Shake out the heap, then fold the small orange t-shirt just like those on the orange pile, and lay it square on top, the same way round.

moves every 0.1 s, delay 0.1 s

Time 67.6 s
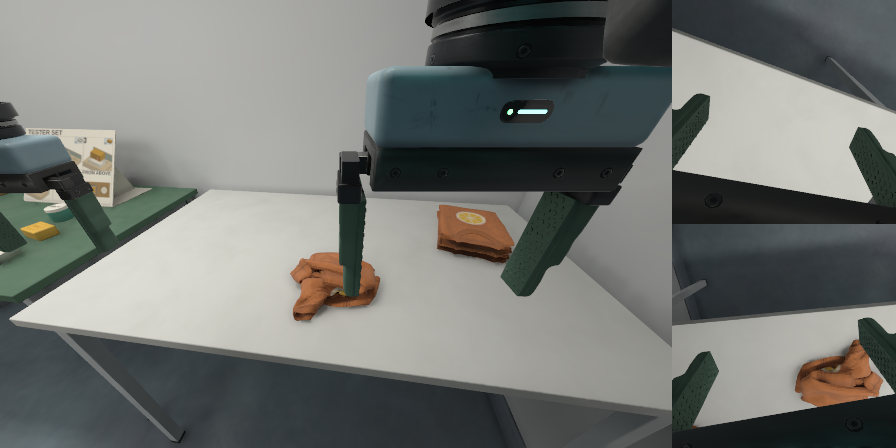C532 R520532280500600500400500500110e592503276 L414545307500600500400500500110e371517250 E500531

hold
R498500501501500500500 L501500503500498500500
R495500502502501500500 L503500508499495499500
R492501503503501500500 L506501514499490499500
R489501505504502499496 L510502519498486498496
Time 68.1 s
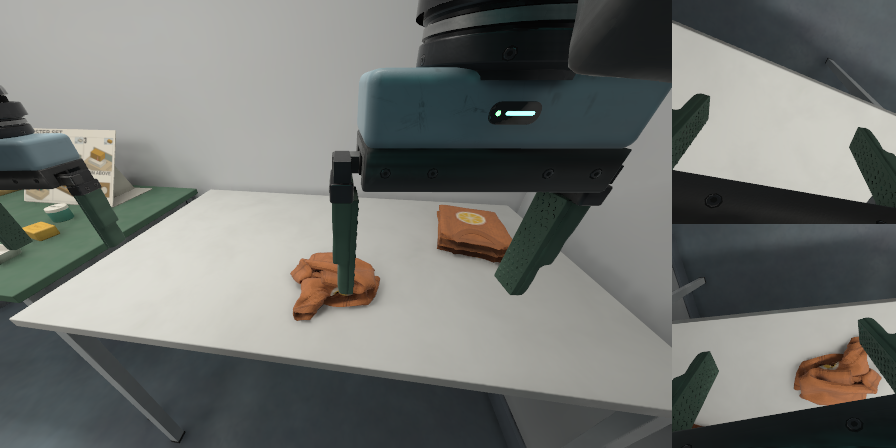C532 R519532281500600502400500501110e592502276 L415545310501600499400501494110e372517252 E500531

R487502506505502499500 L512502521498484498500
R487503507506502500500 L512503522498484498497
R487505508506502500500 L512504521498484498500
R488505508506502500497 L513504520498484498500
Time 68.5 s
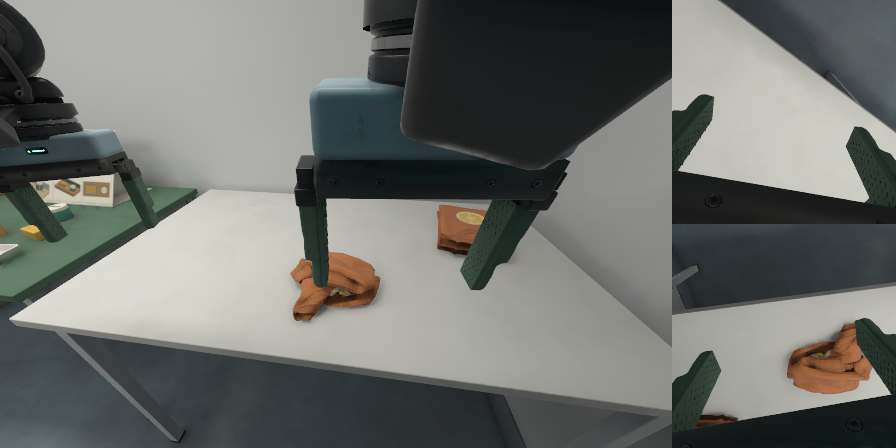C532 R513533283501600510400501504106e587501277 L420546319504600497404503471105e378515259 E500531

R488506509505502499500 L514504520499484498500e515495514
R488506509505502499500 L514506519498484498497e515495513
R488507510506502500500 L514506519498484498500
R488508510506502500497 L515507518498484498500
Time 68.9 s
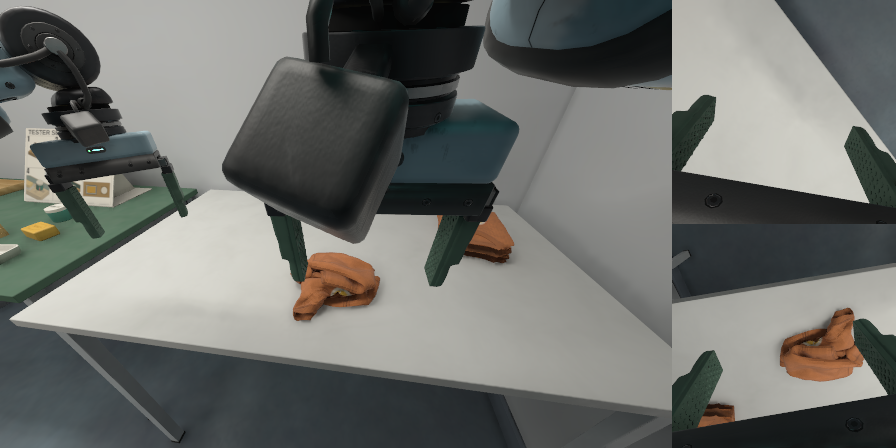C532 R508536287503598517400502507103e582500278 L426548327508600495415504448102e385514265 E500531

R488510511505502500500 L516507518499484498500
R489510512505502500500 L516508518499484498497
R489510512506503500500 L516509517498484497500
R489511512506503499497e489498500 L516509516498484497500
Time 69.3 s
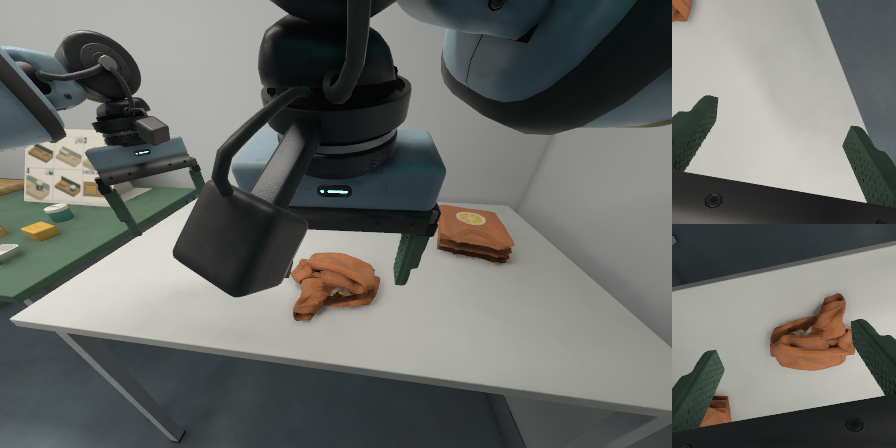C532 R503540292504597525401502510100e577500279 L433552335513599495430505429099e391514271 E500531

R489512512506502499500 L517509516498484498500
R490512512506502500500 L517510515498484498497
R490513513505502500500 L518510515499484498500
R490514513505502499496 L518510514499484498500
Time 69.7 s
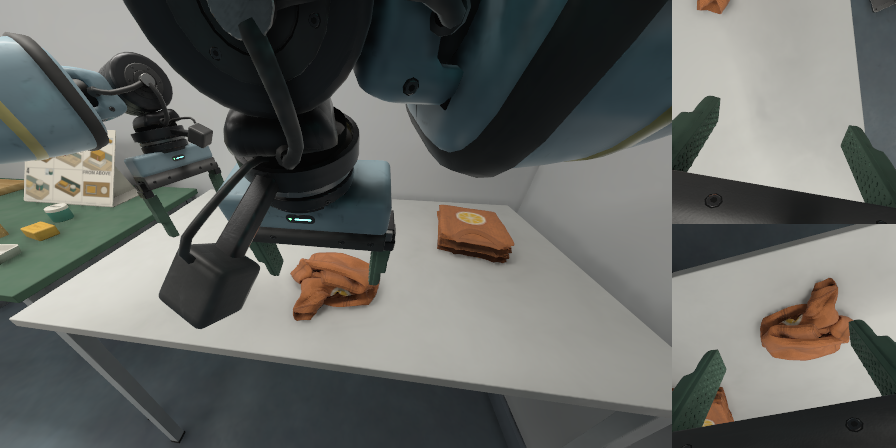C532 R499545298506594533401501514097e572500279 L440556342518598495450505414096e398516276 E500531

R490514513506502500500 L518511514498484498500
R490515514506502500500 L518512513498484498496e514502509
R491516514505502500500 L519512513498484498500e514502508
R490516514505502500497 L519512512498484498500e513505508
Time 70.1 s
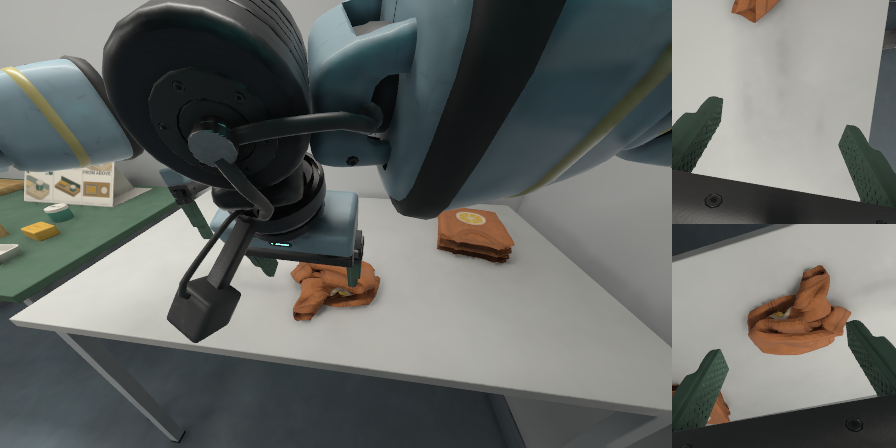C532 R494552304508591541402501518093e567502281 L448561348521598497472503404092e404517281 E500531

R490516514506502499500 L519512512498485497500e512505506
R491517514506502499497 L518512512499485497497
R491519514504501500500 L519514511499487498500
R491523515502501500497 L520515510499492499500
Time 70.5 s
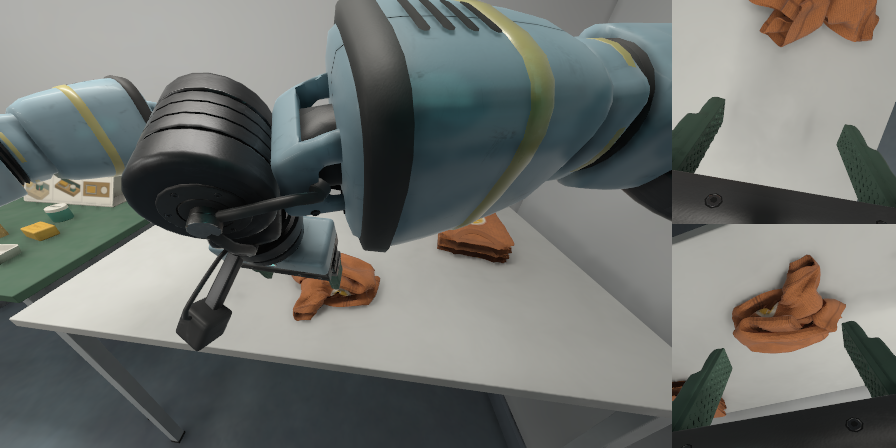C532 R490559310510587548402500521087e562504283 L456566353525597499495501400089e410519284 E500531

R492530516 L521518509
R492536517501500500497 L522522509500500500497
R492537517 L521523507
R493535515 L519521506
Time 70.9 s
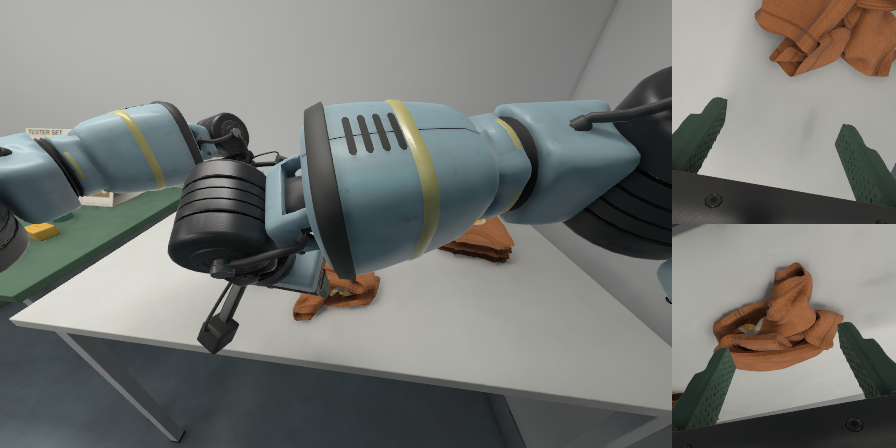C532 R487573317511587549402501521081e557511286 L465575357526597499500499400086e417523288 E500531

R495529512 L514516504
R497521509 L511512503
R498512505 L506507502
hold
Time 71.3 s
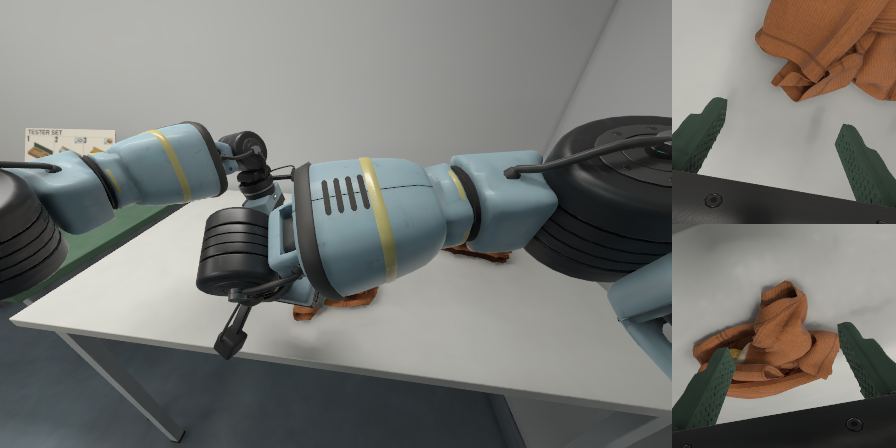C532 R485584322511587549402500521081e554519289 L471581359526597499500500400086e422528291 E500531

hold
hold
hold
R500504503 L501505498500499499503
R501509506e501503501 L501510495500499498507
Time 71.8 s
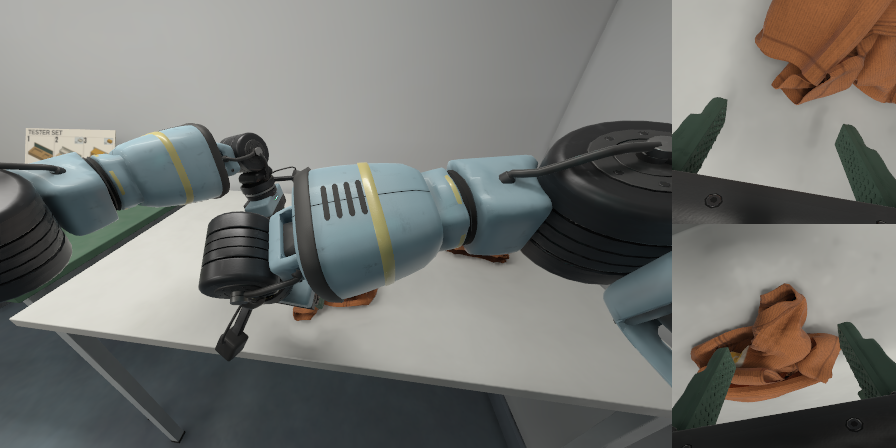C532 R484585322511587549402500521081e553520289 L471581359526597500499500400086e423528291 E500531

R501514509e500504501 L501516492500500496500
R501517511e500510503 L502519491500500495500
R501518511e499513504 L503522494500500495500
R502518511e500511503 L504522498501500496500
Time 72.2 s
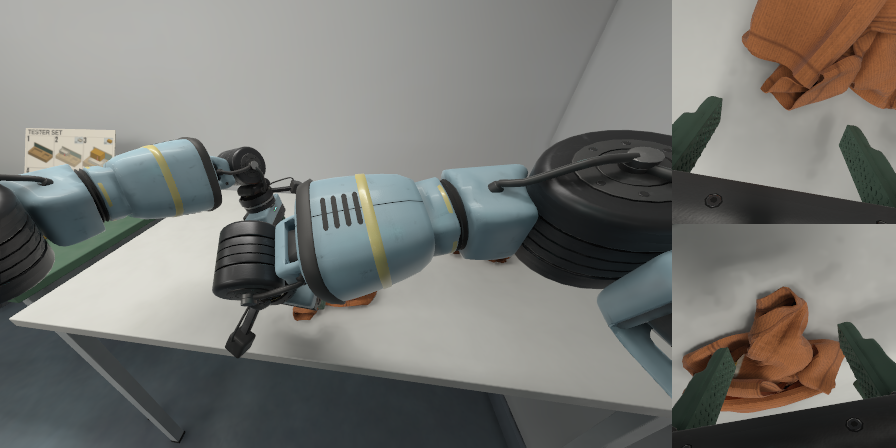C532 R485590325511587549402500521081e553523290 L472587356531595500500500400093e417530290 E500531

R502518510e500509502 L505522499
R502516509500499501500 L506521499500500500503
R502513508 L508519500
R502512507 L508517500
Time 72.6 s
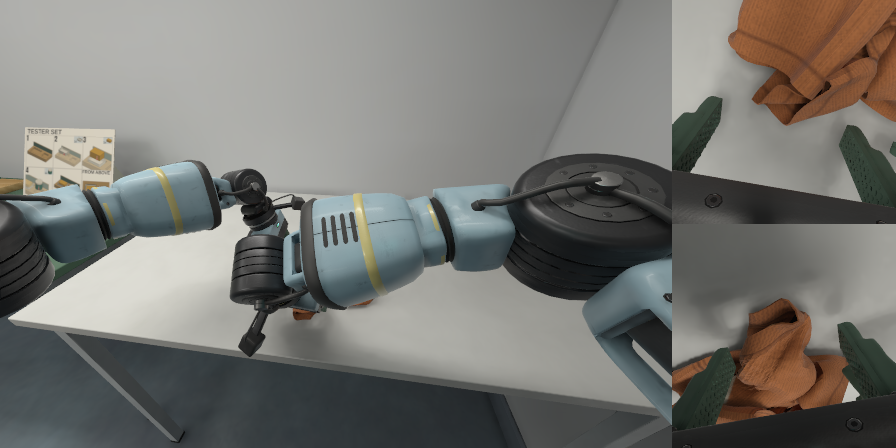C532 R486597329510587549402500521081e553526291 L474596355534594501500501400096e415535290 E500531

R501509504 L506512500
R500505503 L503508500
R500503502 L502504500
hold
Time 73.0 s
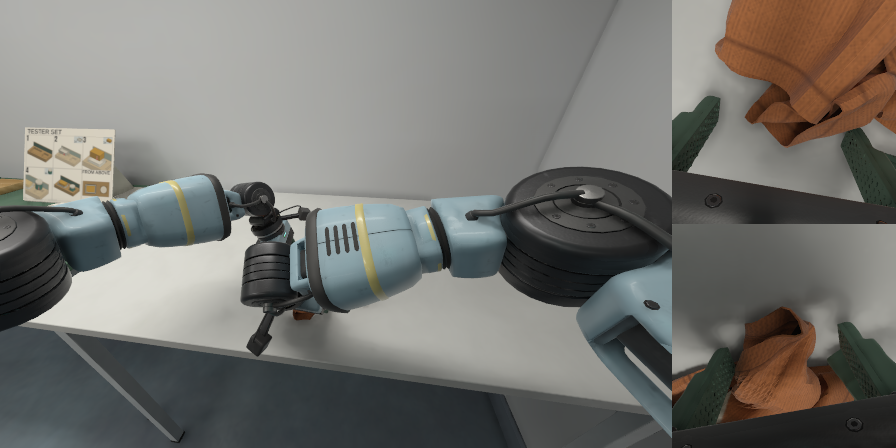C532 R486601332510587549402500520081e553529292 L477602355534594501500500400096e417538291 E500531

hold
R500500500500500500483 L501501500500500500481
hold
hold
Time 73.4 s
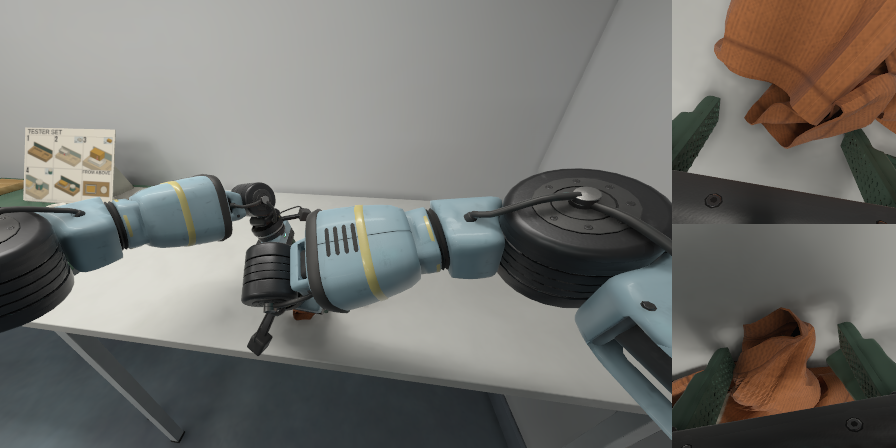C532 R486602332510587549402500520081e553529292 L477602355534594500500500400091e418538291 E500531

hold
R500500500500500500484 L500501501500500499480
hold
hold
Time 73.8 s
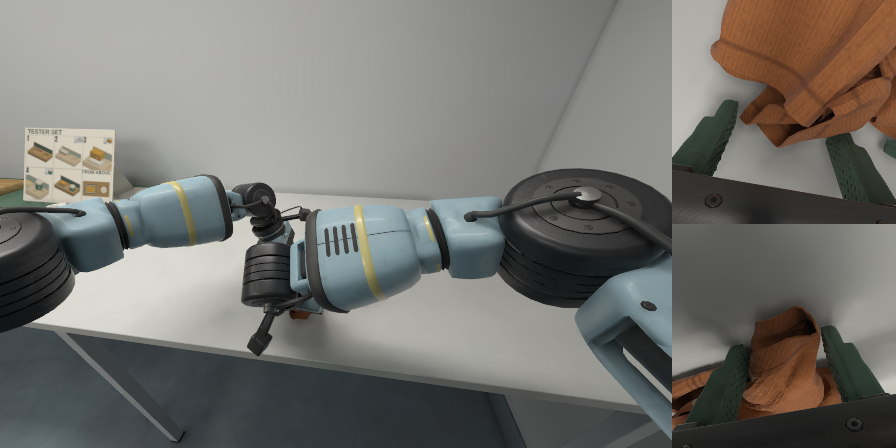C532 R486602332510587549402500520050e553529292 L477602355534594500500500400063e418538291 E500531

hold
R500500500500500500490 L500501500501500501490
R500500500500500500490 L500501500501500501490
R500501500500500500493 L500501502500499500490
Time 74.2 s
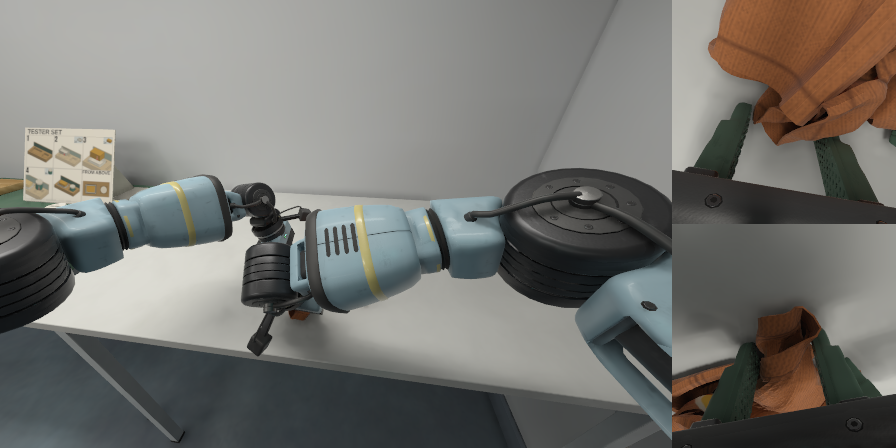C532 R486602332510587549402500520038e553529292 L477602355534594500500500400047e418538291 E500531

hold
L500501501
hold
hold
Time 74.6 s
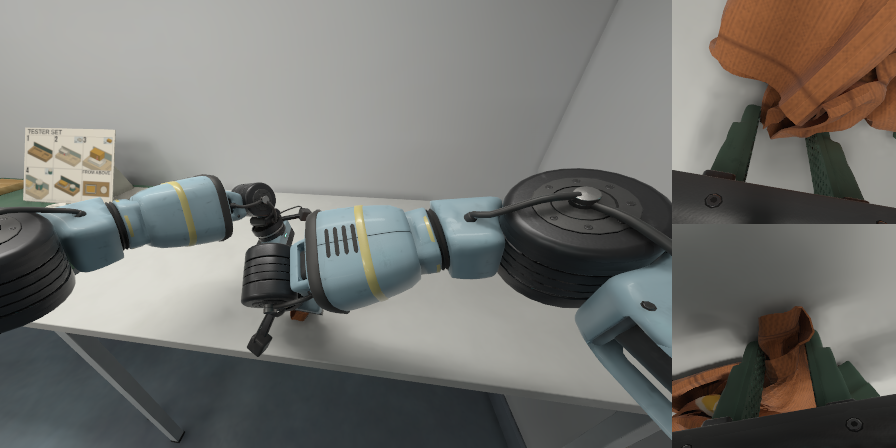C532 R486602332510587549402500520031e553529292 L477602355534594500501500400037e418538291 E500531

R500500500500500500490 L500501500501500500490
R500500500500500500490 L500501500501500500490
R500500501500500500494 L500501501500500500490
L500501501500500500490
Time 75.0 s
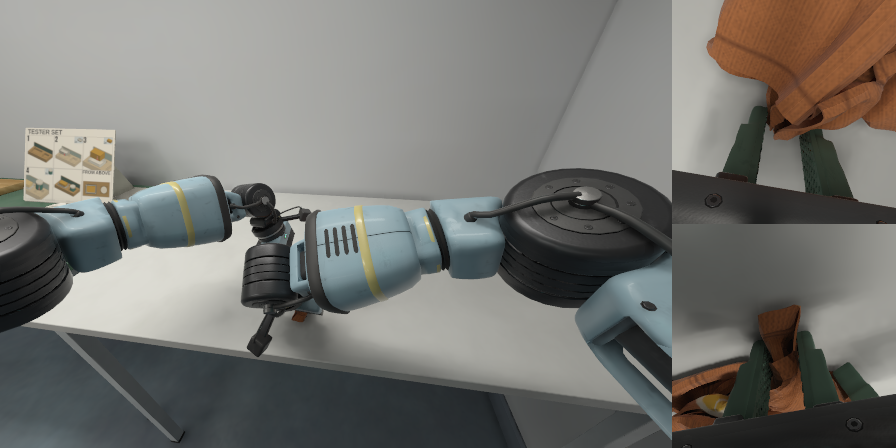C532 R486602332510587549402500520021e553529292 L477602355534594500501500400021e417538291 E500531

hold
hold
R500500500500500500492 L500501501500500500491
R500500500500500500492 L500501501500500500491
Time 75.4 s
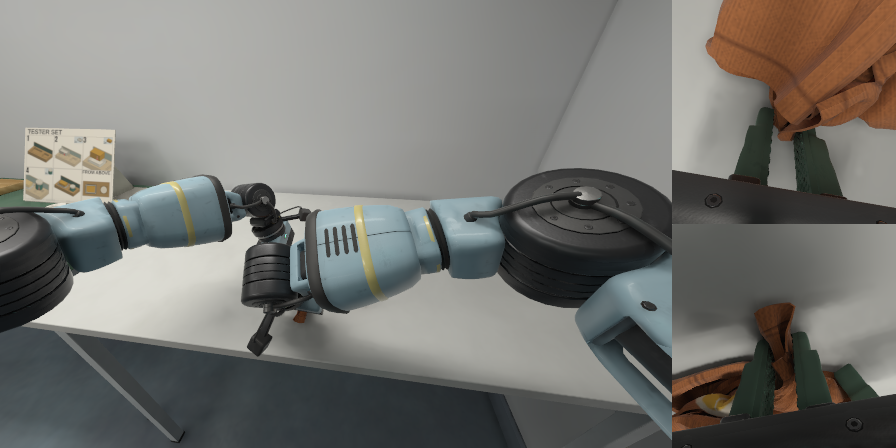C532 R486602332510587549402500520009e553529292 L477602355534594500501500400011e417538291 E500531

L500501501500500500495
L500501501
hold
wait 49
R502492500 L499492501e500492498
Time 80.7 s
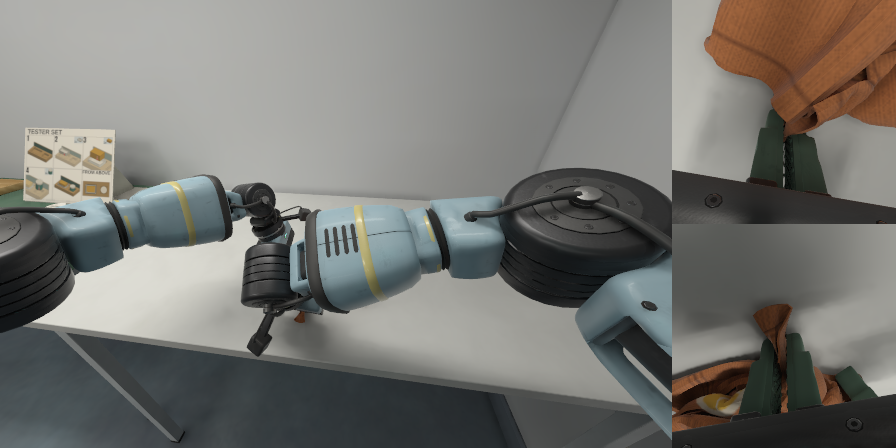C532 R486601332510586549402500520006e553529292 L477602355534594500501500400004e418538291 E500531

R504482500 L497483500
R507471500 L496471499501501500500
R509465499 L495465497500501500500
R510460499499501499500 L495459498
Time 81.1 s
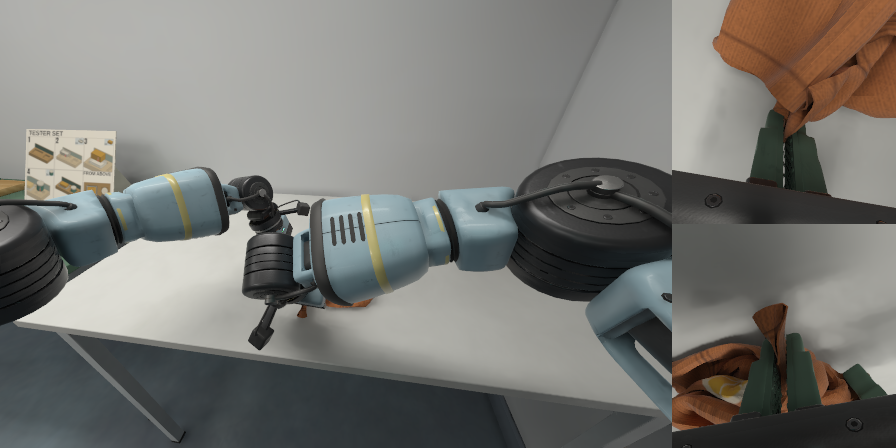C532 R488596332510587549402500520006e555526291 L476597355534594501500501400004e417535291 E500531

R511461499 L494460498
R511461500500500502500 L494461498500501498500
R511461500500499505500 L494461497501502496500
R510461500500498506500 L494461497502503495500
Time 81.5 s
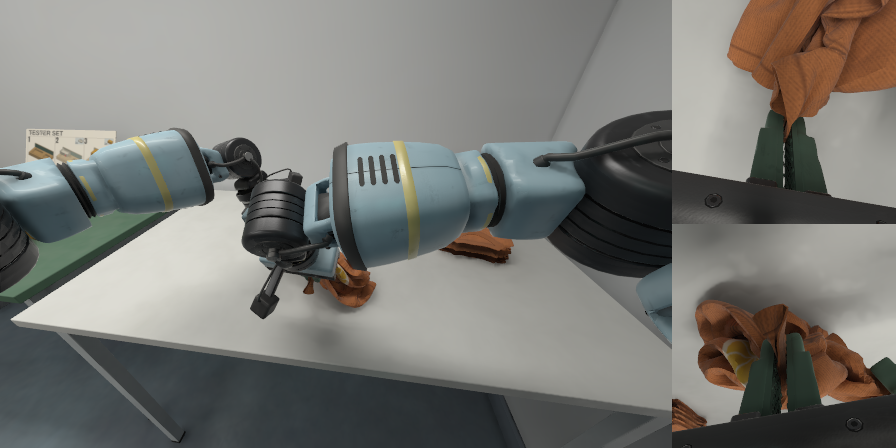C532 R493579332509587549402499521006e561517289 L474579354535594501499501400004e415528289 E500531

R510461501500497508500 L495461497502503494500e491486491
R510462501500497509500 L495461496502503493500e492486492
R511462501500497508500 L495461495502503493500
R511462501500497508500 L494460495502503493500
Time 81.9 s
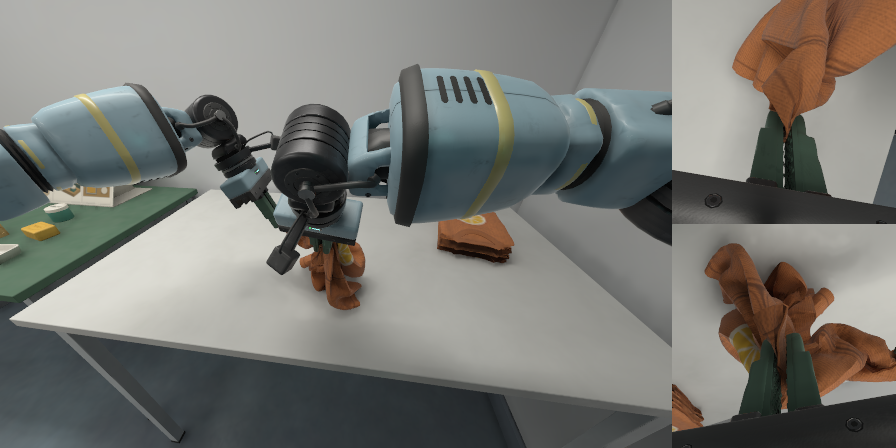C532 R497561332497587549402488517006e573511286 L471562353543590502495504400004e411521285 E500531

R511463501500497509500 L494462494502503493500
R512462502500497509500 L494462494503503493500
R512461502500497509500e520491490 L494461493503503493500
R512462502500497508500 L494462492502503494500
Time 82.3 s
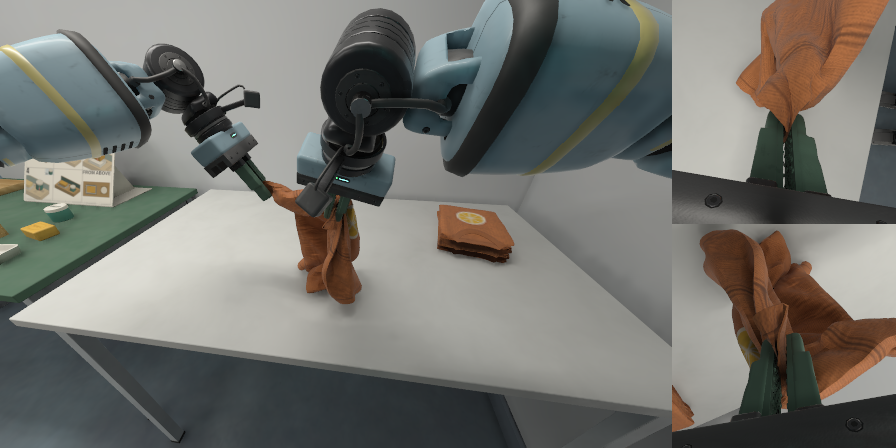C532 R502544332484586548404475513006e583508282 L468544350553585504492509401004e407517282 E500531

R512461502500498509500e516500495 L493461492502503493500
R513462502499498509500e514507499 L494462492502504493500
R513463503499497509500 L493462491503504493500
R514463503500497508500 L493462490503503494500
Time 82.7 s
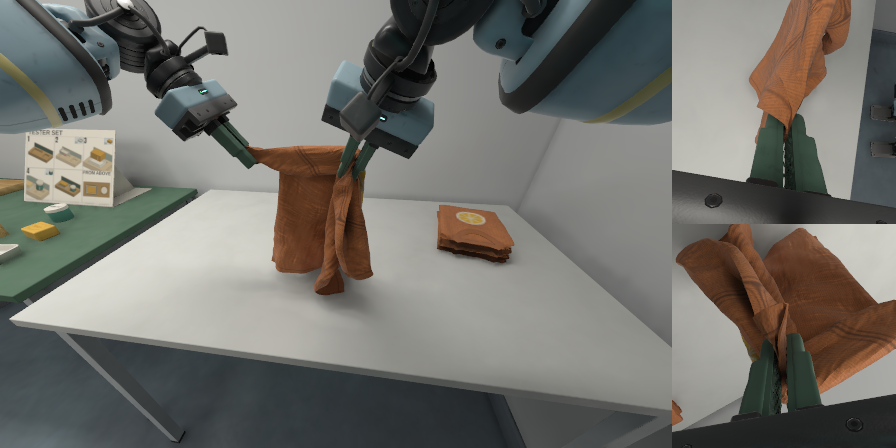C532 R507527333471583547408462509007e590508280 L466527347561579504488514402004e405513279 E500531

R514462502500497508500 L492461490503503494500
R516461502500498509500 L491462490502503493500e501487493
R517461504500498509500 L490463490502503493500
R518461504500498508500 L489462489503502494500
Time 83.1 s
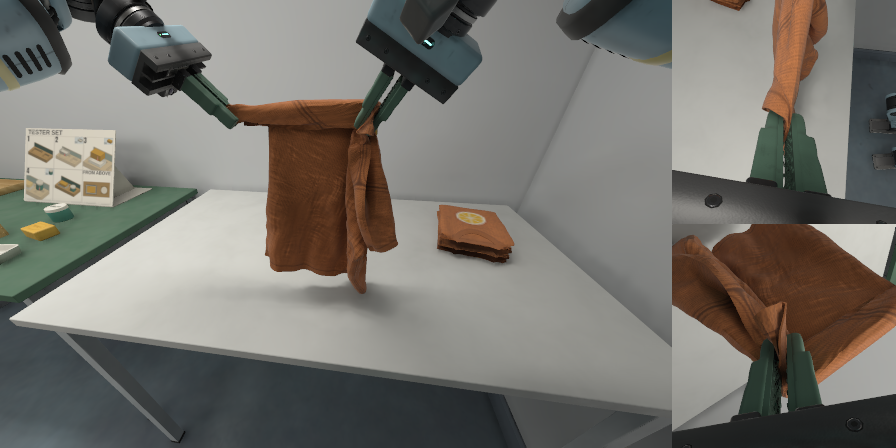C532 R513511334457579545413451505007e594507278 L463511342569572504485519403004e405508277 E500531

R519463504500499508500 L488463489503502494500
R519466504500499508500 L486467490502502495500
R519471505500500506500 L486473491501502496500
R518478505500501504500 L486479494501501497500
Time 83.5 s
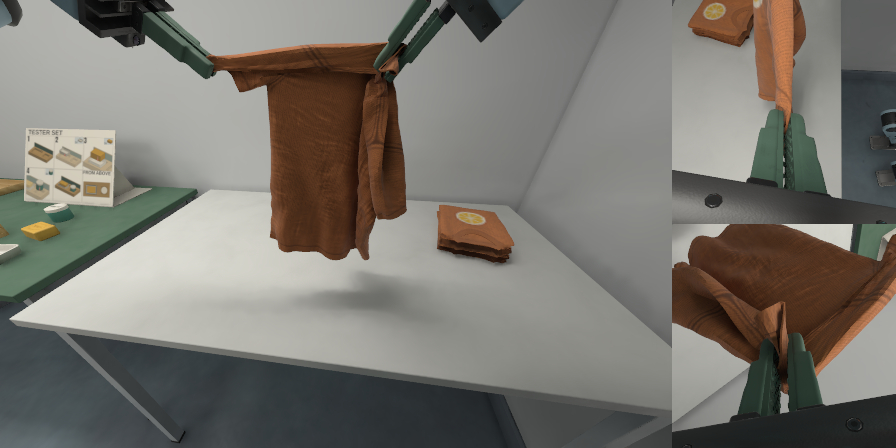C532 R517495335445572542420440500008e595505277 L461495337576565503483525405004e407504275 E500531

R516484504500502503500 L486486496501500498500
R514491504 L488492498
hold
hold
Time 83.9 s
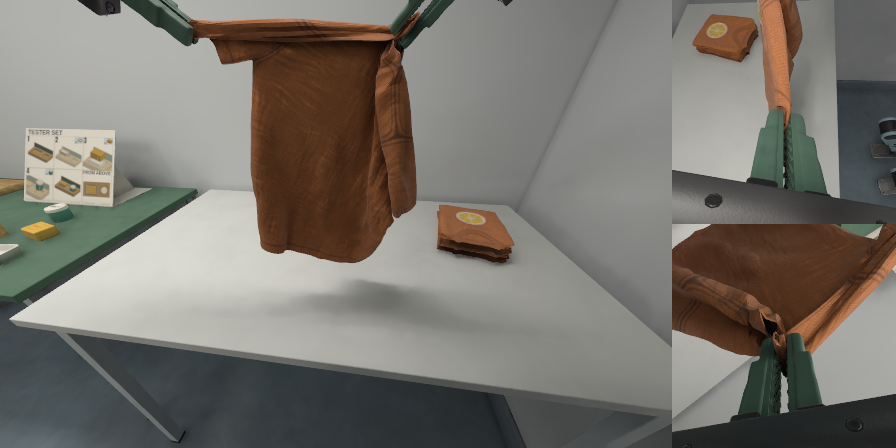C532 R521488336440569541424435498007e594504276 L460488335579561503483527405004e408502274 E500531

hold
hold
hold
hold
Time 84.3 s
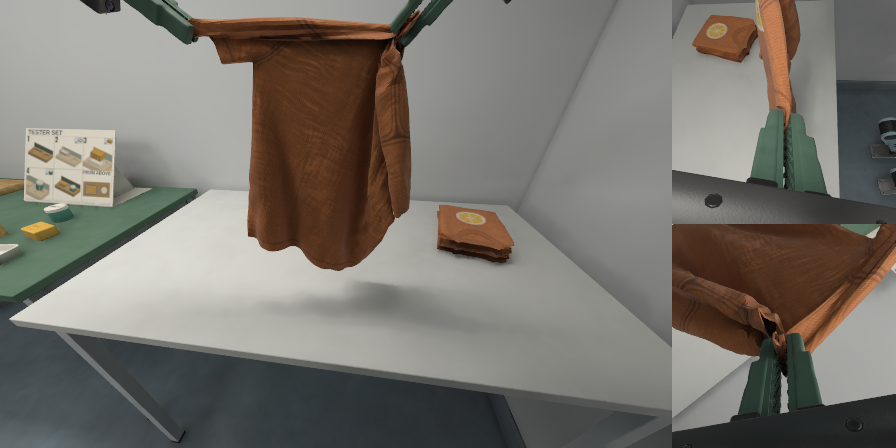C532 R521488336440569541424435499007e594503276 L460488335579561503483527405004e408501274 E500531

hold
hold
hold
hold
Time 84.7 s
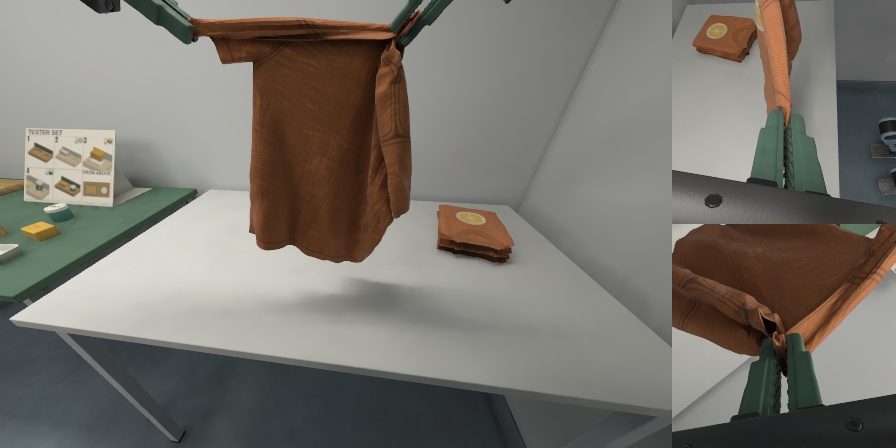C532 R521488336440569541424435499007e594503276 L460488335579561503483527405004e408501274 E500531

hold
hold
hold
hold
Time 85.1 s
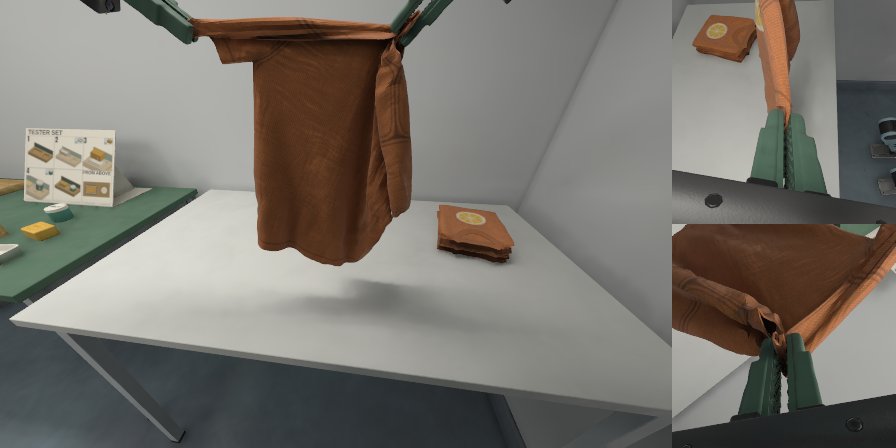C532 R521488336440569541424435499007e594503276 L460488335579561503483527405004e408501274 E500531

hold
hold
hold
hold
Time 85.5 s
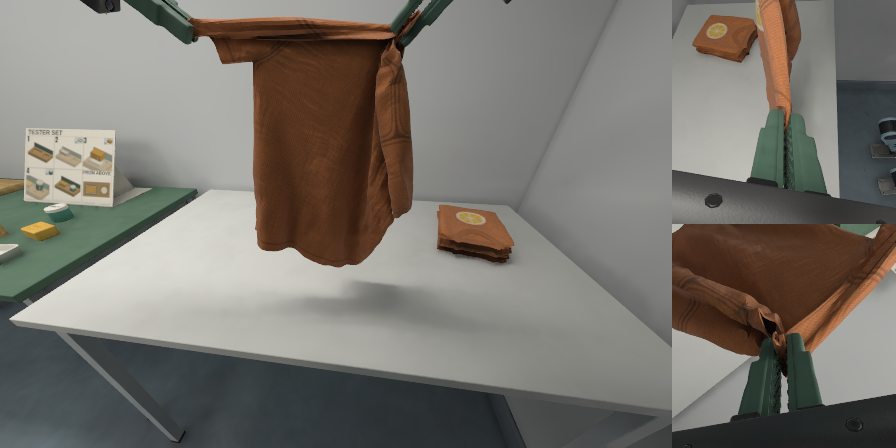C532 R521488336440569541424435499007e594503276 L460488335579561503483527405004e408501274 E500531

hold
hold
hold
hold
hold
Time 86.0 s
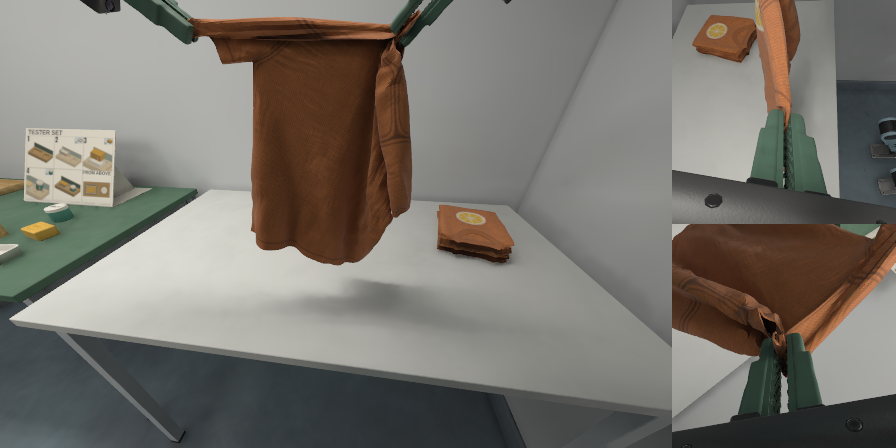C532 R521488336440569541424435499007e594504276 L460488335579561503483527405004e408501274 E500531

hold
hold
hold
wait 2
R500501495 L500501491
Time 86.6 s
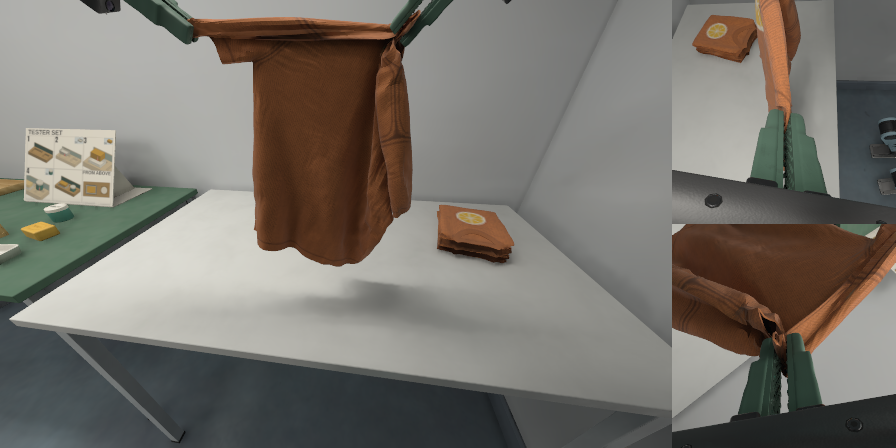C532 R521488336440569541424435499007e594504276 L460488335579561503483527405004e408501274 E500531

R493499486 L506499480
R494490476 L503490472
R499489477e501496497 L500490475
R502525515e504518510 L499525514
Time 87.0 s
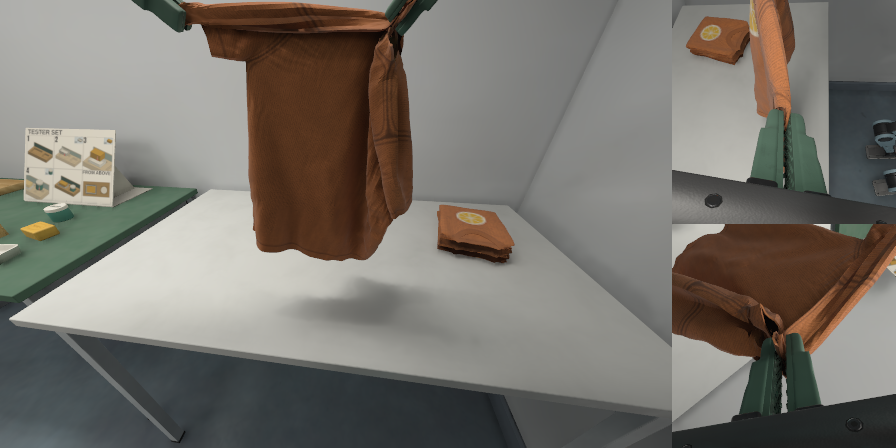C532 R518486329441569542424435499006e595502275 L462485326579562503483527405004e402502270 E500531

R502558548 L499557547
R502518513 L499518513
R501461459 L498462459
R501482478 L497483479
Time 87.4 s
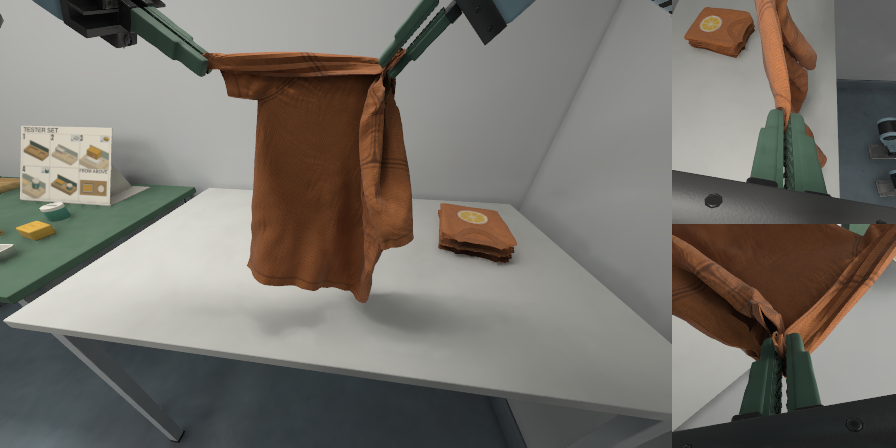C533 R518493332441570541424435501006e596508275 L463493330579561502483525405004e400506270 E500531

R501539534 L498538534
R502521525 L499520524
R502463468 L498463468
R501458458 L497459459e498486490
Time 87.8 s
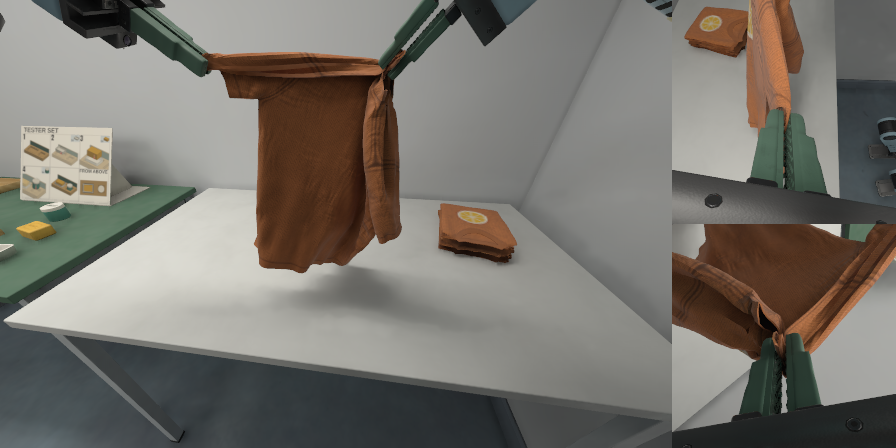C533 R518494332441570540424435501006e596508274 L462493330579561502483525405004e399507269 E500531

R501498500e498499500 L498499499
R502518532 L499518531
R502508525 L499508524
R501495501 L498495500
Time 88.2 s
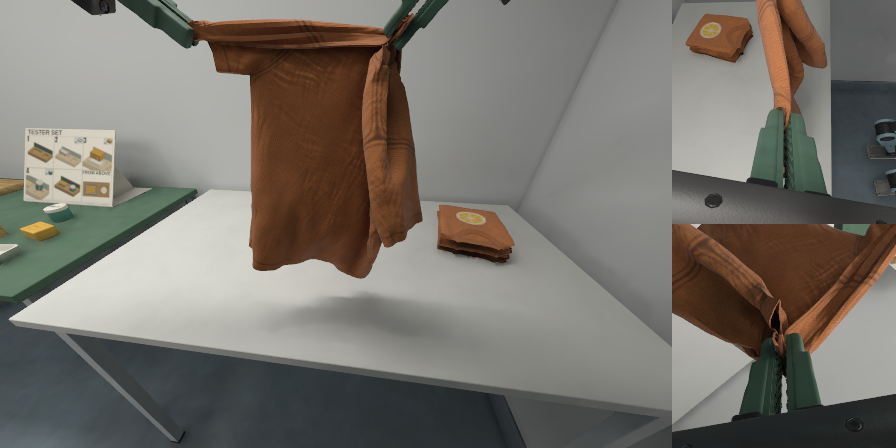C532 R518490332441570541424435500006e595504274 L462490330579562503483526405004e401505271 E500531

hold
L498498499
R501503505
hold
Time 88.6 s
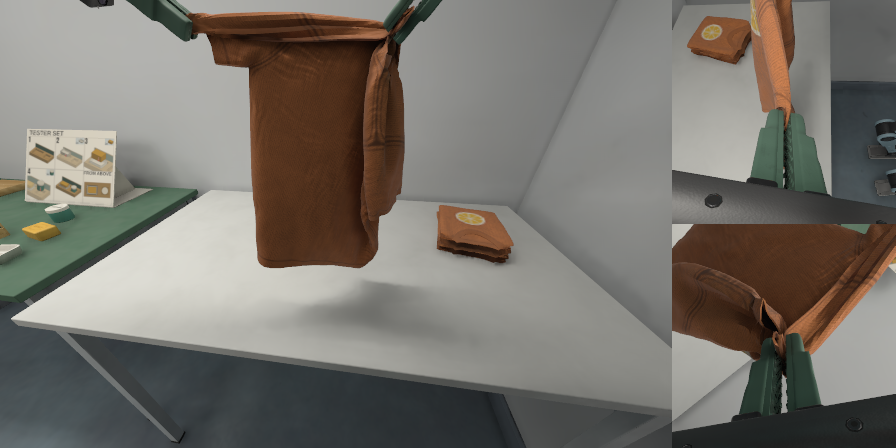C532 R518488332441569542424435500006e594504276 L462488330579562503483527405004e403504273 E500531

hold
hold
hold
B500504498
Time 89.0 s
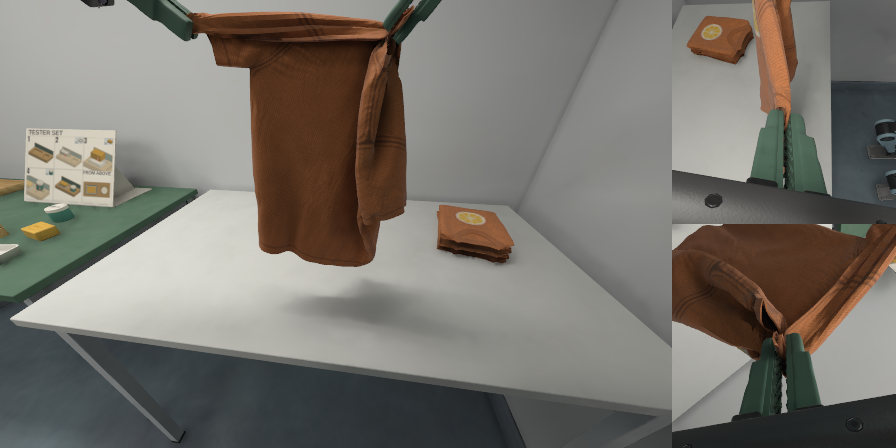C532 R518488332441569542424435500006e594504276 L462488330579562503483527405004e403504273 E500531

B500510495
B500517492
B500523489
B500527487
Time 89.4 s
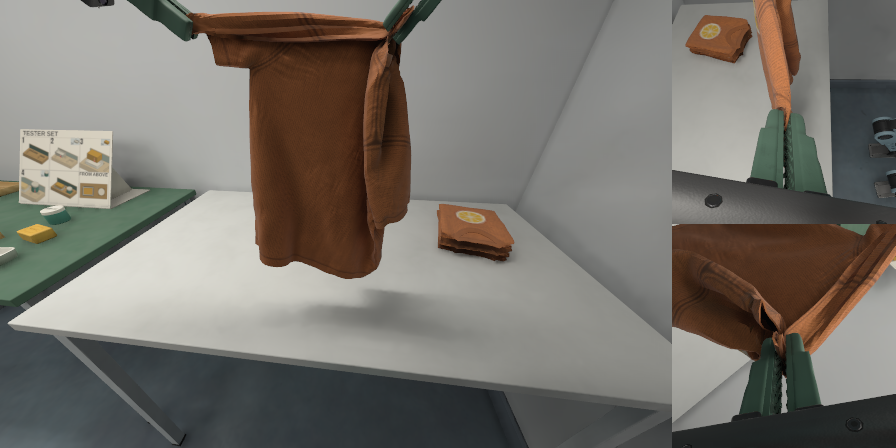C532 R518488332441569542424435500006e594504277 L462488330579562503483527405004e404504273 E500531

B501530485
B501533484
B501535483
B500535483
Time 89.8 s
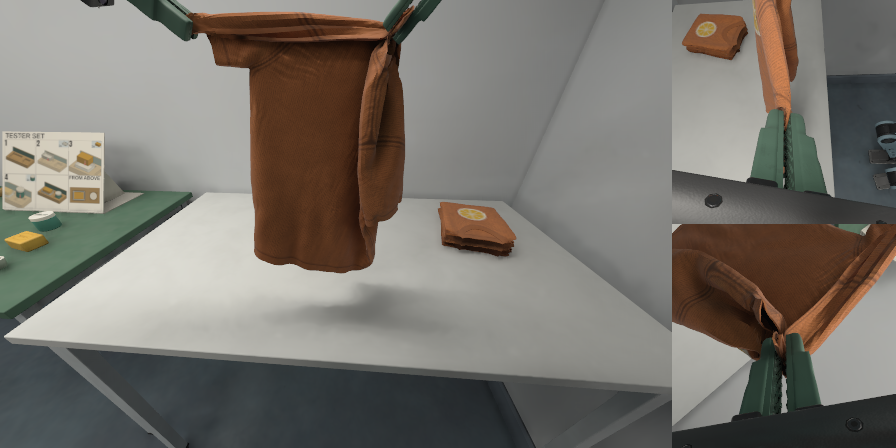C532 R518488332441569542424435500006e595504277 L462488330579562503483527405004e404504272 E500531

L498501500 B500534484
B500531485
B501528486
B501524488
